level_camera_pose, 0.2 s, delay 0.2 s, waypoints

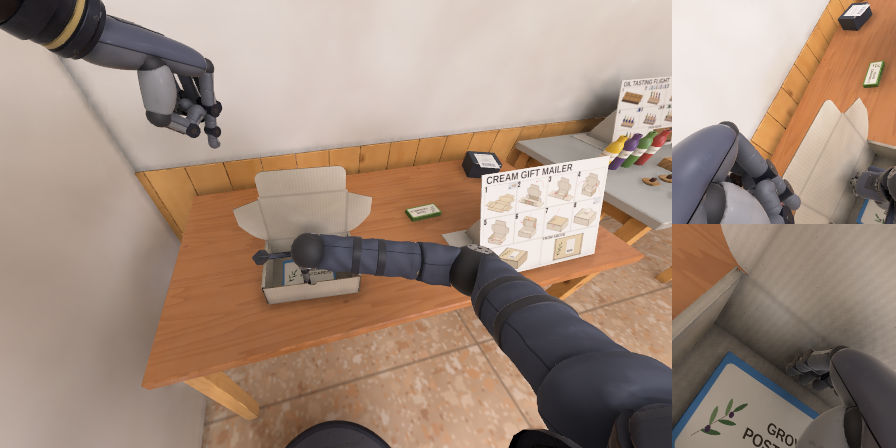R -83 563 406, 0 100 0, -15 0 99, 96, tips 15 -16 121, 21 110 122, 4 110 124, -13 110 119, -27 106 101. L -166 140 306, 5 99 9, -44 11 -89, 0, tips 21 -44 81, 18 -48 125, 6 -43 74, -10 -40 66, -22 -39 60. Base. Head -8 44. Camera 1380, 0 70 72, 100 0 0
R479641352500600500485500599096t500500500i500500500m500500500r500500500l500500500 L458535327505599509456511411000t500500500i500500500m500500500r500500500l500500500 B500500500 E500500

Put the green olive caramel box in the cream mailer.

R479626352i500501500r500500501l500502499 L459535327505599509456510411000t501500500m500500501l499501501
